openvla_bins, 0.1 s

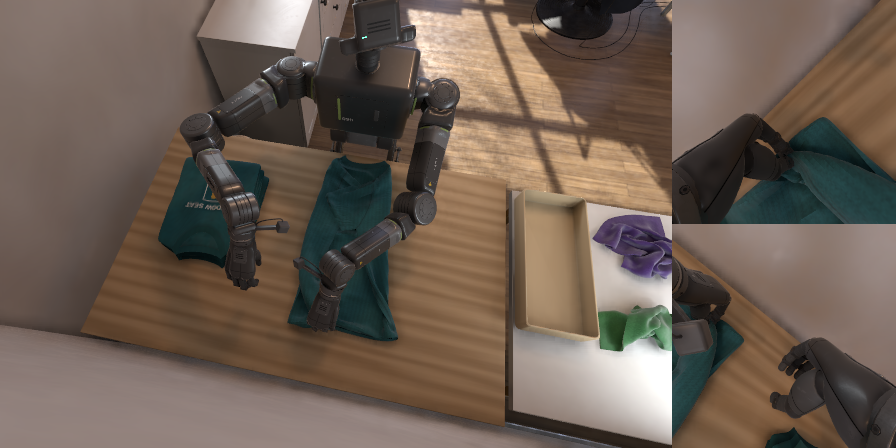R -219 131 943, 3 34 94, -17 93 -33, 34, tips 15 22 124, 21 71 125, 4 72 125, -13 72 122, -28 74 109. L -50 276 1004, 0 43 90, 38 -84 40, 0, tips 15 -39 125, 22 -51 126, 9 -52 127, -13 -47 122, -28 -49 109. Base. Camera 1070, -1 -40 -92

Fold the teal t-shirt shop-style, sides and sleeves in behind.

128 128 128 128 128 128 93 128 128 128 128 128 128 128 128 128 128 128 128 128 128 128 128 129 125 128 128 128 0 128 128 128 128 128 128 128 128 128 128 128 128 128 128 128 128 128 128
